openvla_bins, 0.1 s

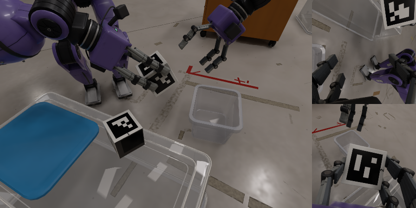R -12 -95 482, 74 30 60, 33 62 -71, 77. L 129 -162 597, -65 63 43, -74 -39 -54, 116. Camera 782, -2 -70 -71

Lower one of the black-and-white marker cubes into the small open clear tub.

136 126 144 131 136 124 132 128 128 128 128 128 128 231
